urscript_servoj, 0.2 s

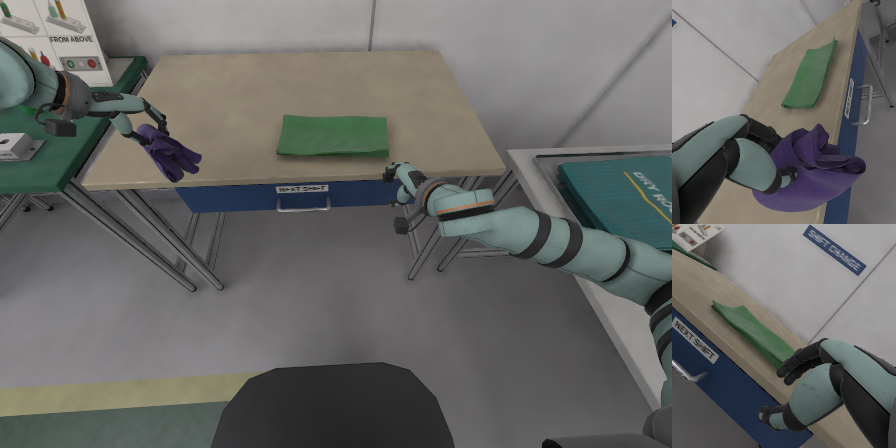R joints 42 57 -48 127 31 -71 95, 504 -139 199, 36 23 -90, 91 11 39, 37, tips 13 14 104, 17 64 105, 3 64 105. L joints 57 76 -37 92 113 -71 7, 567 319 291, 4 -3 -100, -79 61 -5, 11, tips 11 -34 103, 18 -57 105, 3 -58 104. Torso joints 238. Base. Head -3 49. Camera 138 -4 630, 55 -3 -83, -5 -100 1
servoj([0.7254, 1.0033, -0.8320, 2.2183, 0.5460, -1.2445, 1.6512]) # right
rq_move(137) # right
set_thumb([0.013, 0.014, 0.104]) # right
set_index([0.017, 0.064, 0.105]) # right
set_middle([0.003, 0.064, 0.105]) # right
servoj([0.9956, 1.3197, -0.6503, 1.6044, 1.9774, -1.2337, 0.1294]) # left
rq_move(221) # left
set_thumb([0.011, -0.034, 0.103]) # left
set_index([0.018, -0.057, 0.105]) # left
set_middle([0.003, -0.058, 0.104]) # left
set_torso([0.238])
set_base([0.000, 0.000, 0.0000])
set_head([-0.0508, 0.8493])

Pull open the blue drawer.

servoj([0.7446, 0.8620, -0.8985, 2.0975, 0.4293, -1.1742, 1.6108]) # right
rq_move(133) # right
set_index([0.017, 0.065, 0.105]) # right
set_middle([0.004, 0.065, 0.105]) # right
servoj([0.9949, 1.3646, -0.6795, 1.6977, 1.8727, -1.1972, 0.3227]) # left
rq_move(255) # left
set_thumb([0.016, -0.053, 0.094]) # left
set_index([0.017, -0.044, 0.101]) # left
set_middle([0.003, -0.051, 0.102]) # left
set_base([0.000, 0.000, -0.0001])
set_head([-0.0520, 0.8522])
